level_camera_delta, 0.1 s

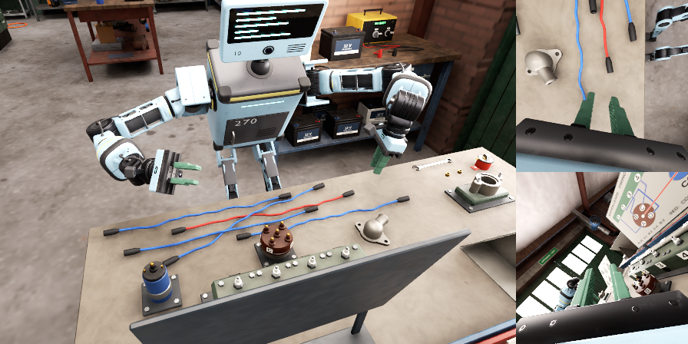R -158 493 631, 87 -24 -43, -15 69 -71, 26. L 367 587 797, -17 99 0, 0 0 100, 26. Camera 717, 0 61 79, 100 0 0

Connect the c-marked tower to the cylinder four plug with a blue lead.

R541530518490488527500 L513511498502495492500
